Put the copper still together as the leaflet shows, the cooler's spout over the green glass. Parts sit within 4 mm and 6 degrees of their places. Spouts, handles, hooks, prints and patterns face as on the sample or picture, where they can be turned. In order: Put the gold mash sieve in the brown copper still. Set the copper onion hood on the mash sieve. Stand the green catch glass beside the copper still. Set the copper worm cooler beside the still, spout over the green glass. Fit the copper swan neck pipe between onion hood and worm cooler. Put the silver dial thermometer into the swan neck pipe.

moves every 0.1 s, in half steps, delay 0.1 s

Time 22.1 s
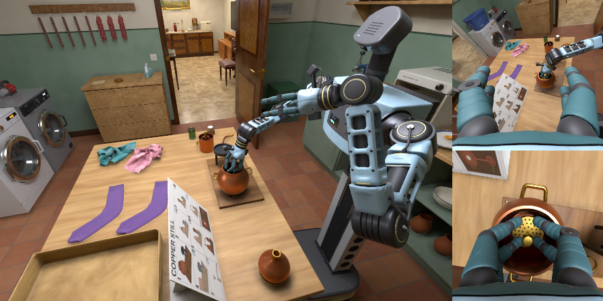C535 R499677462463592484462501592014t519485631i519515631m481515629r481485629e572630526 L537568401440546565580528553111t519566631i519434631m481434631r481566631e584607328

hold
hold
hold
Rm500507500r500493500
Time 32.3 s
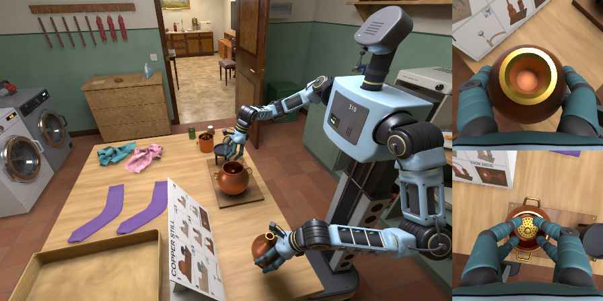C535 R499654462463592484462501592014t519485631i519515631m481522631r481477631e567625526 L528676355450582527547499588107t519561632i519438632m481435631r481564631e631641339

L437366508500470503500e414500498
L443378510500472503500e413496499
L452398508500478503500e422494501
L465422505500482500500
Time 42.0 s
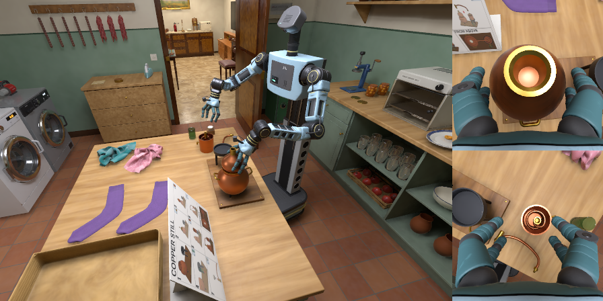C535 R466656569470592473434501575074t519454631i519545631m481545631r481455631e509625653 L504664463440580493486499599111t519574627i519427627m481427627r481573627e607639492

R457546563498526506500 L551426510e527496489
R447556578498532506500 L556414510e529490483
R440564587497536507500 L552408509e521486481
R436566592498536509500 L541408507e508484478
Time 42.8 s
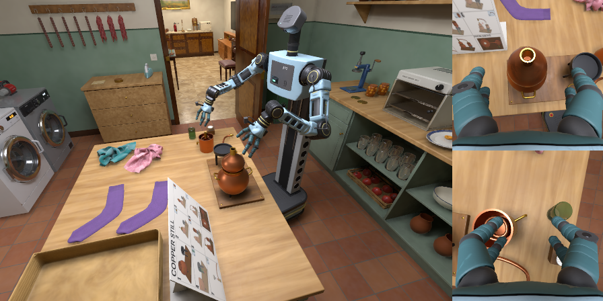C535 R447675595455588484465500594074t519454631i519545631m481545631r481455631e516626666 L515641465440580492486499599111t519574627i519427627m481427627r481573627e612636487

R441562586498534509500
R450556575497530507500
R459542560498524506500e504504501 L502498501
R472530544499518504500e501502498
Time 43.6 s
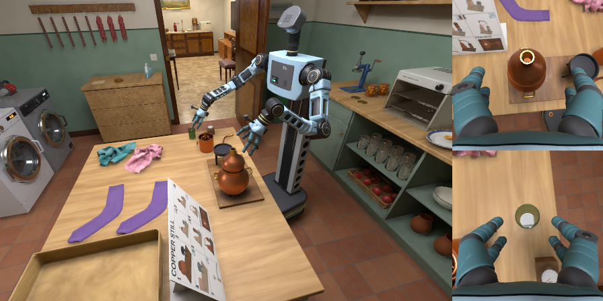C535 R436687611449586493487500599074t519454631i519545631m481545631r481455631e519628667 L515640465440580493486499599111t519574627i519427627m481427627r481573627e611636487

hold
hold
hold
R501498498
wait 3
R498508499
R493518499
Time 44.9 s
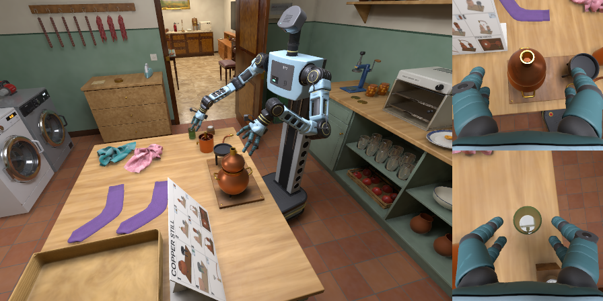C535 R432695610449586493487500599074t519454631i519545631m481545631r481455631e518630661 L515640465440580493486499599111t519574627i519427627m481427627r481573627e611636487

R477556497
R484540497
R491524498
R497510500500500500500
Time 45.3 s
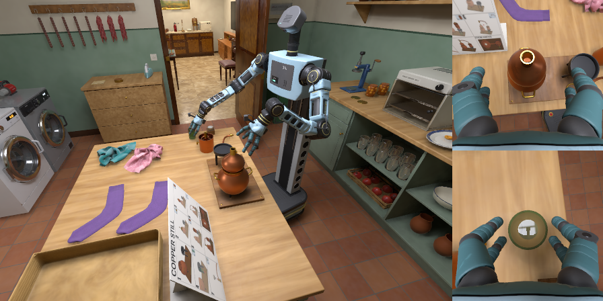C535 R428702609448585493487500599074t519454631i519545631m481545631r481455631e517632656 L515640465440580493486499599111t519574627i519427627m481427627r481573627e611636487

hold
hold
hold
Rt500504500i500495500m500495500r500506500
hold
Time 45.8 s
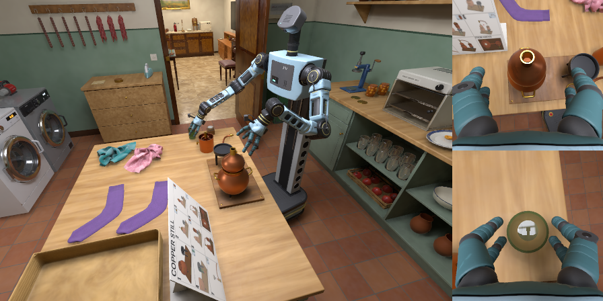C535 R428703609449585493487500599074t519454631i519545631m481545631r481455631e516632655 L515640465440580493486499599111t519574627i519427627m481427627r481573627e611636487

hold
Rt500504500i500495500m500495500r500505500
Rt500504500i500495500m500495500r500505500
Rt500504500i500495500m500495500r500505500
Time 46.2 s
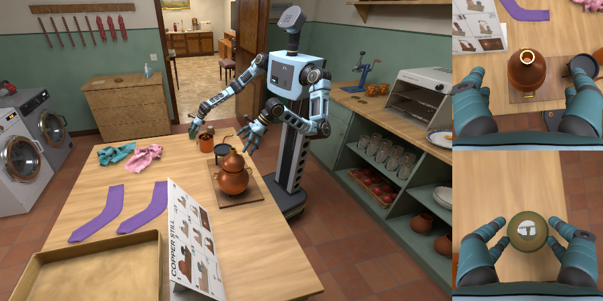C535 R428703609449585493487500599062t519460631i519538631m481539631r481462631e516632655 L515640465440580493486499599111t519574627i519427627m481427627r481573627e611636487

Rt500504500i500495500m500495500r500505500
Rt500505500i500495500m500495500r500505500
Rt500505500i500495500m500495500r500505500
Rt500505500i500495500m500495500r500505500
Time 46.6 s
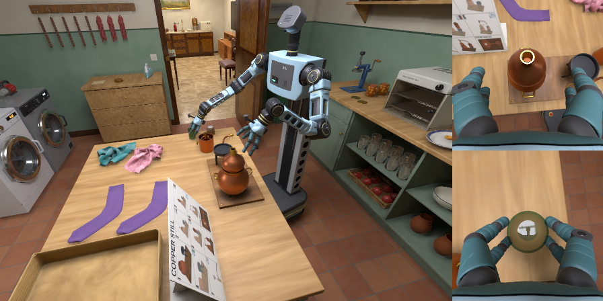C535 R428703609449585493487500599051t519466632i519533631m481533631r481467631e516632655 L515640465440580493486499599111t519574627i519427627m481427627r481573627e611636487

Rt500505500i500495500m500495500r500505500
Rt500505500i500495500m500495500r500505500
Rt500506500i500498500m500495500r500505500
Rt500503500i500500499m500498500r500499500
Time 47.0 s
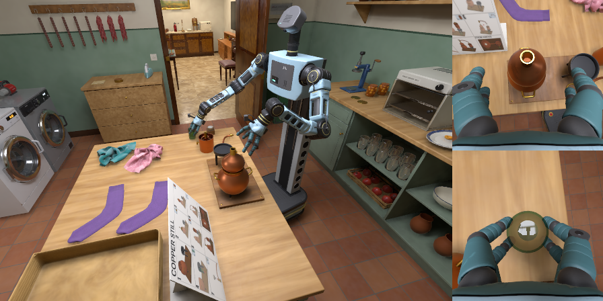C535 R428703609449585493487500599043t519471632i519530631m481529632r481471631e516632655 L515640465440580493486499599111t519574627i519427627m481427627r481573627e611636487

Rt500508498i500486497m500487497r500513497
Rt500516495i500472491m500473491r500525492
Rt500523491i500464485m500464484r500535485
R502486501m500466486r500534486
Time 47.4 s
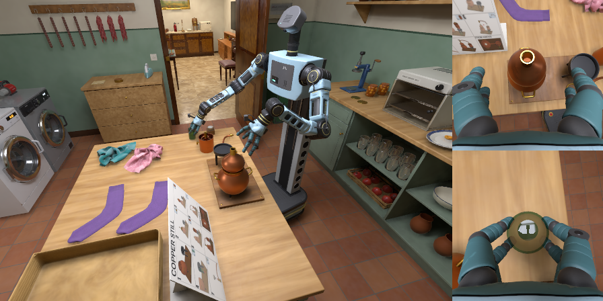C535 R428703609449585493487500599039t519473631i519528631m481527631r481473631e516632655 L515640465440580493486499599111t519574627i519427627m481427627r481573627e611636487

R503472500
R508452499t500520493
R517438498500498500500m500466485
R542436496500494500500e507482549
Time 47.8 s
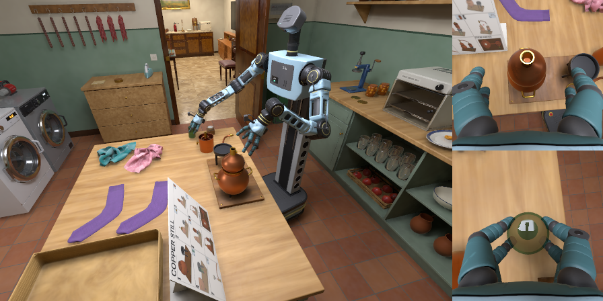C535 R428699609449585493487500599038t519474630i519528631m481527631r481474631e517632657 L515640465440580493486499599111t519574627i519427627m481427627r481573627e611636487

R569446491500492500500
R598454487500488500500
R619460483500486500500
R632460480500484500500
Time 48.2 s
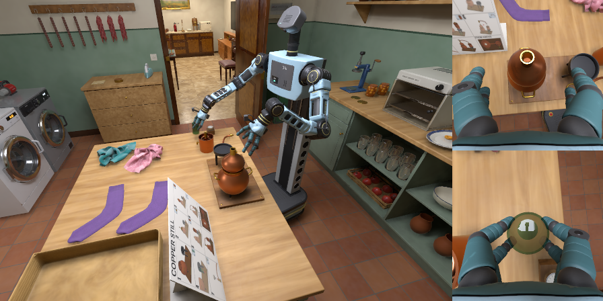C535 R441689607449585490481500598038t519474630i519528631m481527631r481474631e521629669 L515640465440580493486499599111t519574627i519427627m481427627r481573627e611636487

R637460480500484500500
R640460479498484499500e529472557
R640462477500482497500e524470550
R639466471500482497500e521478538
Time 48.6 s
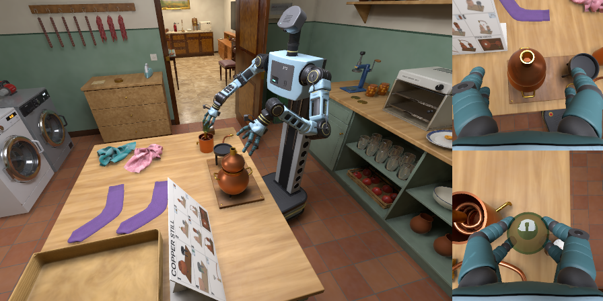C535 R463683603449585485473500596038t519474630i519528631m481527631r481474631e527625679 L515640465440580493486499599111t519574627i519427627m481427627r481573627e611636487

R636470459501480498500e521494519
R626480440500478500500e518518494
R614490420500474500500
R596502400498472499500
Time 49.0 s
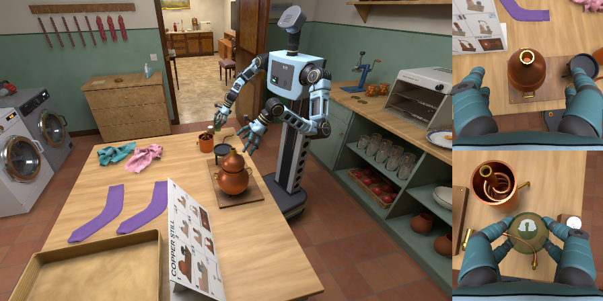C535 R483679595451585480462500592038t519474630i519528631m481527631r481474631e530626679 L515640465440580493486499599111t519574627i519427627m481427627r481573627e611635487

R580512385498472499500
R567518376498472499500e502570409
R559522373500470500500e498562401
R556522370500470500500e498552398
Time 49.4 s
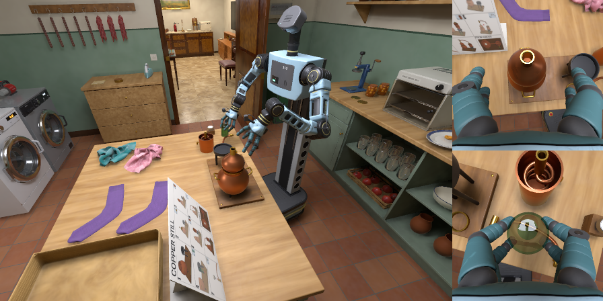C535 R494682576456585473448500585038t519474630i519528631m481527631r481474631e531637666 L515640465440580493486499599111t519574627i519427627m481427627r481573627e611636487

R555524372500470500500e499544396
R553524371498470499500e500536395
R555524372498470499500e502530396
R553524371497470500500e503522394
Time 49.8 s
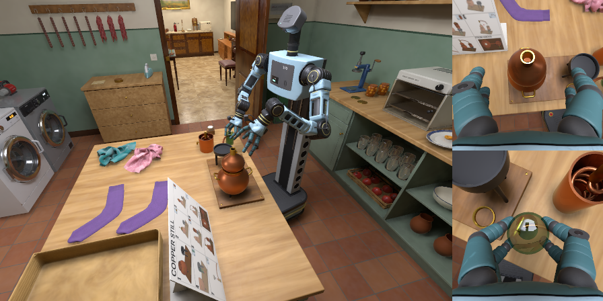C535 R503686554461586466435500576038t519474630i519528631m481527631r481474631e531644649 L515640465440580493486499599111t519574627i519427627m481427627r481573627e611636487

R553524373497470500500e505514396
R547522384497474500500e507508403
R543518399498476499500e505502414
R533514424498482499500
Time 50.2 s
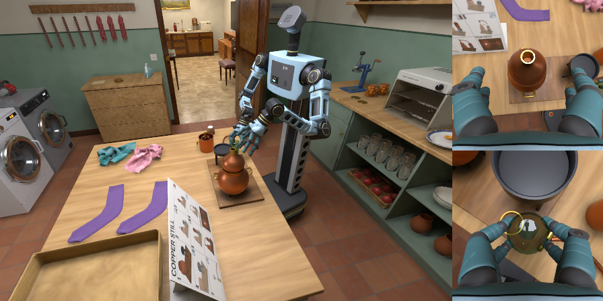C535 R510690535466585461424500565038t519474630i519528631m481527631r481474631e531646633 L515640465440580493486499599111t519574627i519427627m481427627r481573627e611636487

R526510446498486499500
R514506470
hold
hold
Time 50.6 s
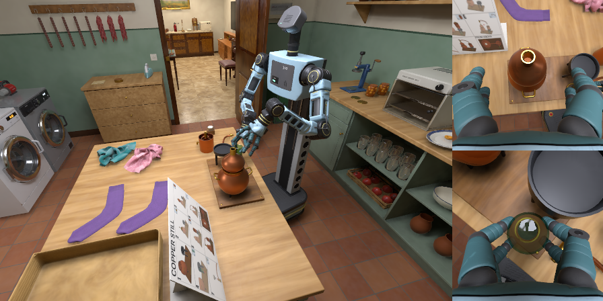C535 R513692527468585459421500561038t519474630i519528631m481527631r481474631e532646627 L515640465440580493486499599111t519574627i519427627m481427627r481573627e611636487

hold
Rt499520494i501465486m501466485r501533486
Ri501465486m501466485r501533486
Ri501465486m501466485r501533486
Ri501466486m501466486r501533486
R501498506i501466486m501466486r501533486
Ri501466486m501466485r501533486
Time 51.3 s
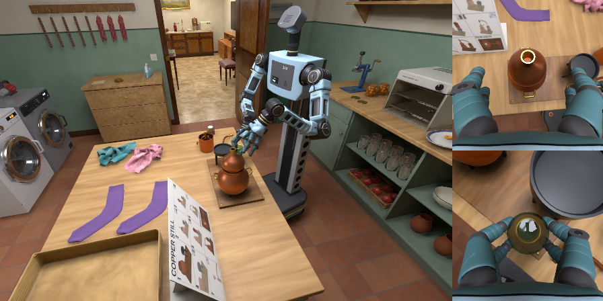C535 R513692527469585458420501561038t519474630i519528631m481527631r481474631e532646627 L515640465440580493486499599111t519574627i519427627m481427627r481573627e611636487

Ri501466486m501466485r501533486
Ri501466486m501466485r501533486
Ri501466486m501466485r501533486
Ri501466486m501466485r501533486
Ri501466486m501466485r501533486
R500500503503500500500i501466486m501466485r501533486
R500502503504500498500i501466486m501466485r501533486
R499506502507500498500t499520494i501466486m501466485r501533486
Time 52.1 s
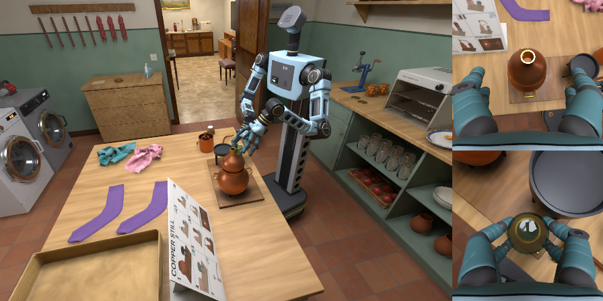C535 R513692528469585458420500561038t519474630i519528631m481527631r481474631e532646627 L515640465440580493486499599111t519574627i519427627m481427627r481573627e611636487

R500512500507500498500i501466486m501466485r501533486
R500518500507500498500i501466486m501466485r501533486
R502524501i501466486m501466485r501533486
R500526503i501466486m501466485r501533486
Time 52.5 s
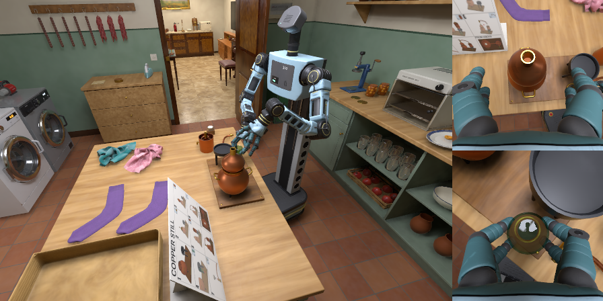C535 R513694527470588462421499561038t518474630i519528631m481527631r481474631e532645625 L515640465440580493486499599111t519574627i519427627m481427627r481573627e611636487

R502524504i501466486m501466485r501533486
R502518504i501466486m501466485r501533486
Ri501466486m501466485r501533486
R500506503i501466486m501466485r501533486
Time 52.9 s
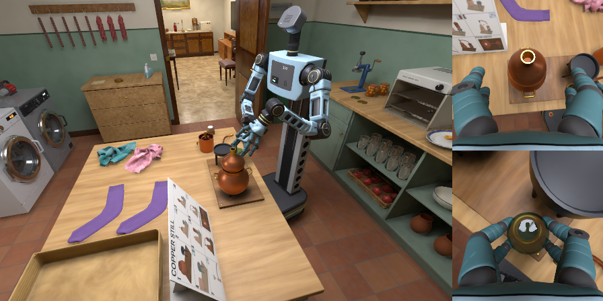C535 R513698527470588463420499561038t518474630i519528631m481527631r481474631e533646625 L515640465440580493486499599111t519574627i519427627m481427627r481573627e611636487

Ri501466486m501466485r501533486
Ri501466486m501466485r501533486
Ri501466486m501466485r501533486
Rt500515496i501473491m501474490r501526491
Rt500505499i500491498m500491498r500509498
Rt500499500i500501500m500501500r500499500
Rt500497500i500503500m500503500r500497500
Rt500495500i500504500m500504500r500495500
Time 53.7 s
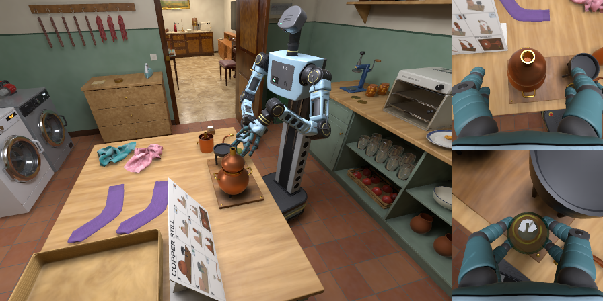C535 R513699527470588463420499561043t519471631i519530631m481529631r481472631e533646625 L515640465440580493486499599111t519574627i519427627m481427627r481573627e611636487

Rt500486500i500513500m500513500r500486500
Rm500513500
Rt500492500i500508500m500509500r500491500
Ri500502500m500503500r500497500
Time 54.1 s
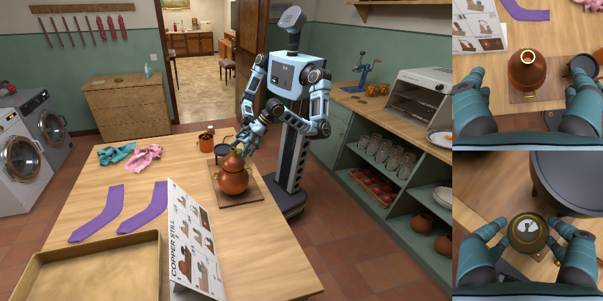C535 R513699527470588463420499561065t519459631i519540631m481540631r481460631e533646625 L515640465440580493486499599111t519574627i519427627m481427627r481573627e611636487

hold
R502496504
R507490508
R512478517
R520462529e494500526
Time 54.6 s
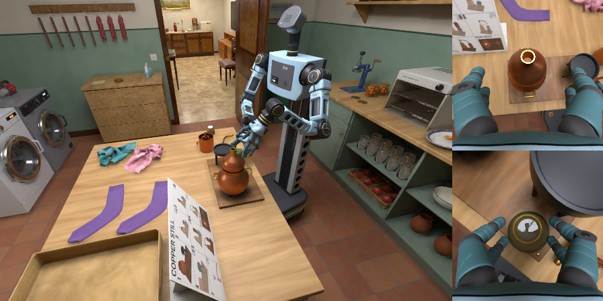C535 R514698528470588463420499561066t519459631i519541631m481541631r481459631e533646626 L515640465440580493486499599111t519574627i519427627m481427627r481573627e611636487

R529444541e493502538
R529436550500498500500e490500544
R521434553500496500500e488498547
R493440556500492500500e477490551
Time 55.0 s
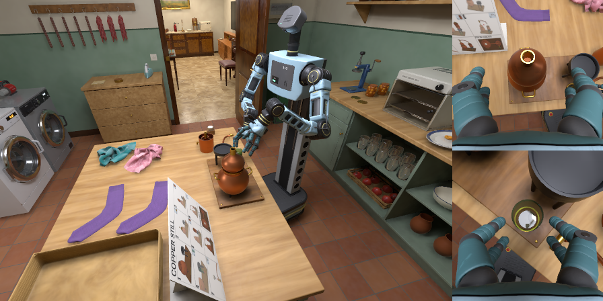C535 R517690534470588462420499560066t519459631i519541631m481541631r481459631e532646630 L515640465440580493486499599111t519574627i519427627m481427627r481573627e611636487

R463448558500486500500e465482559
R430452564500482500500e452470569
R408454569500478500500e444460578
R396454575499474502500e441450583
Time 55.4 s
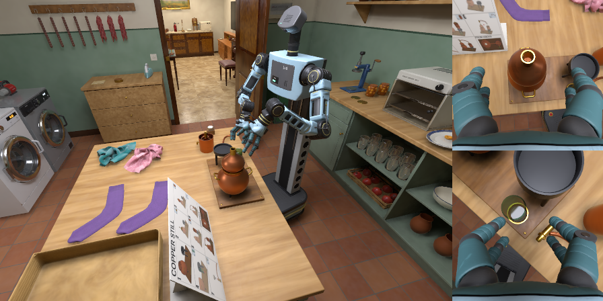C535 R510681545474588459415499553066t519459631i519541631m481541631r481459631e526642643 L515640465440580493486499599111t519574627i519427627m481427627r481573627e611636487

R390452578499472502500e443442583
R389452580499472502500e450436581
R387454579500474500500e455434574
R387462579498474499500
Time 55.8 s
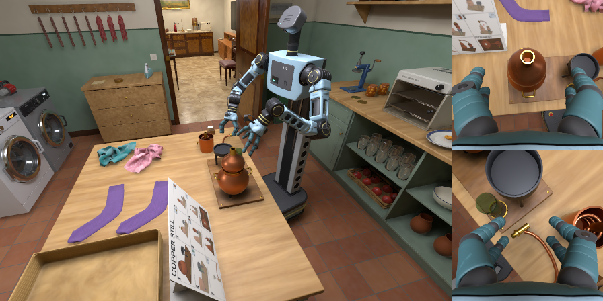C535 R492673557480587455408499539066t519459631i519541631m481541631r481459631e517633656 L515640465440580493486499599111t519574627i519427627m481427627r481573627e611636487

R385474579497472500500
R385488579497472500500
R385500579499472502500
R395512572499474502500
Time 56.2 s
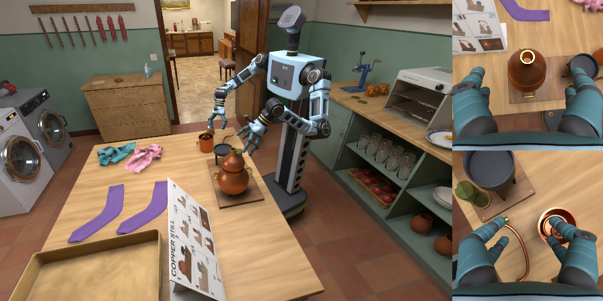C535 R476671568487587452403500526066t519459631i519541631m481541631r481459631e514625664 L515640465440580493486499599111t519574627i519427627m481427627r481573627e611636487

R410518564499478502500
R433518548499484502500
R454514535499488502500
R475510521
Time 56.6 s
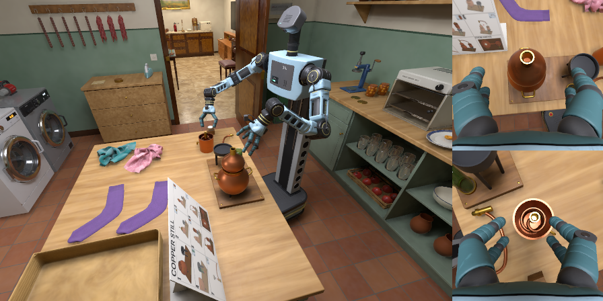C535 R462673578492587451401500514066t519459631i519541631m481541631r481459631e512621666 L515640465440580493486499599111t519574627i519427627m481427627r481573627e611636487

hold
hold
hold
hold
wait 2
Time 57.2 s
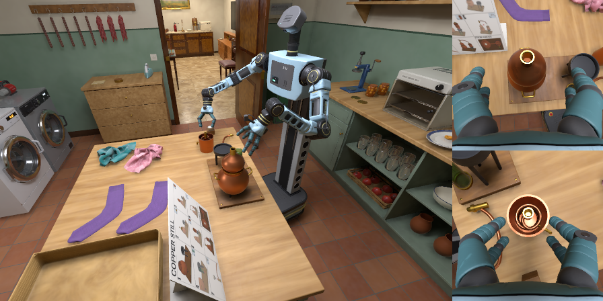C535 R460674579493586450401499512066t519459631i519541631m481541631r481459631e512621666 L515640465440580493486499599111t519574627i519427627m481427627r481573627e611636487

hold
R503498500
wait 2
R503500500t500497500i500503500m500503500r500497500
Rt500483500i500517500m500517500r500483500
Rt500467495i500535494m500533494r500465494
Rt500456485i500546484m500545485r500454484
Rt500466484m500539481
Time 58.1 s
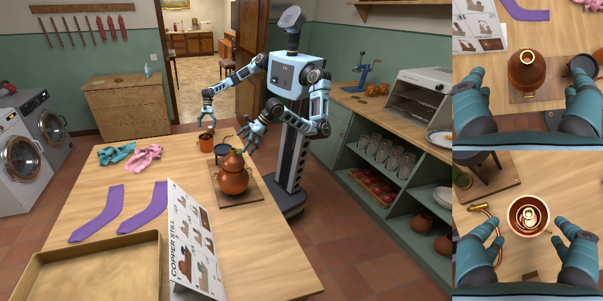C535 R460675579493587450401499512112t519435629i519563630m481562630r481437630e512621666 L515640465440580493486499599111t519574627i519427627m481427627r481573627e611636487

Rt500480487i500524485m500525485r500476485
Rt500491493
hold
hold
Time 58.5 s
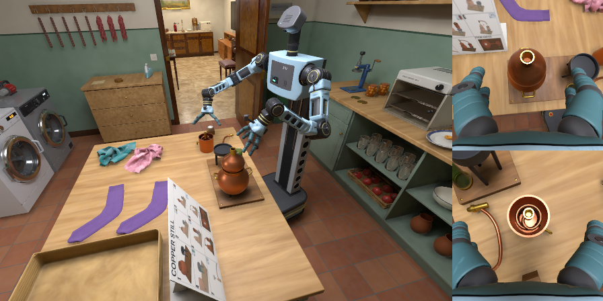C535 R460675579493587450401499512112t519408614i519592615m481593614r481409615e512621666 L515640465440580493486499599111t519574627i519427627m481427627r481573627e611636487

R501510496t500513509i500487509m500487509r500513509
R499524489501500498500i500487509r500513509
R498548480t500512507i500487508m500488507r500513508
R495568471501502498500t500510506i500489507m500490506r500510506
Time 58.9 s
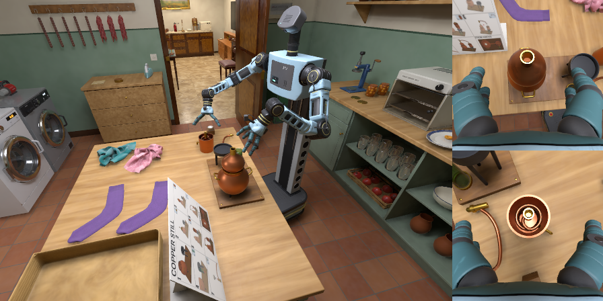C535 R460676579493587450401499512112t519415620i519586619m481586619r481415620e512622665 L515640465440580493486499599111t519574627i519427627m481427627r481573627e611636487

R496580466t500510506i500490506m500490505r500509505
R498582465t500505503i500493504m500493504
R498568470t500505503i500494503m500494503r500506503
R500552477i500496502m500497502
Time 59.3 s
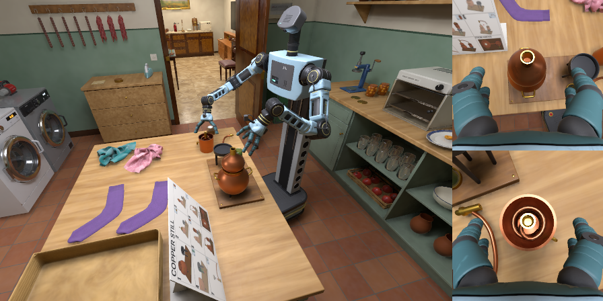C535 R459689573494587451401501513112t519426626i519574626m481575626r481426626e512628656 L515640465440580493486499599111t519574627i519427627m481427627r481573627e611636487

R502530488m500497503
R502514494m500500501
Rt500506503i500491504m500492504r500509504
Rt500501501i500499501m500496502r500501501
